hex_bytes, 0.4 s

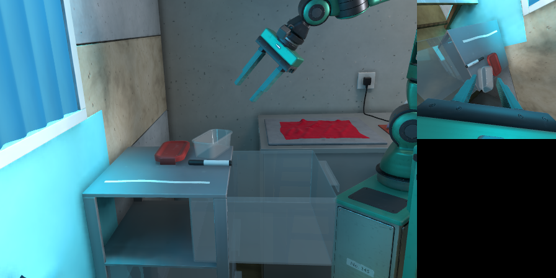R 103 178 1029, -61 76 23, -56 -62 55, 60. Camera 626, -1 30 95, 100 5 0

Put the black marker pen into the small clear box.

8AD803A5D84F852B9888B
